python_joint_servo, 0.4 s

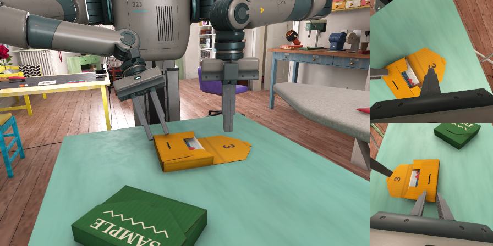R joints 83 31 -105 128 -138 71 109, 547 -44 38, 45 24 -86, 4 -97 -25, 33. L joints 87 31 -96 100 86 -83 55, 605 129 61, 0 0 -100, 25 97 0, 0. Torso joints 674. Base. Camera 1181 -84 280, -93 17 -33, 19 98 -4
right.servo_j([1.453, 0.548, -1.841, 2.241, -2.405, 1.239, 1.903])
right.gripper.move(0.033)
left.servo_j([1.513, 0.535, -1.670, 1.742, 1.497, -1.453, 0.964])
left.gripper.move(0.000)
torso.move(0.674)
base.move(0.000, 0.000, 0.000)

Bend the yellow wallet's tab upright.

right.servo_j([1.449, 0.544, -1.845, 2.234, -2.403, 1.238, 1.901])
left.servo_j([1.521, 0.587, -1.686, 1.760, 1.497, -1.453, 0.097])
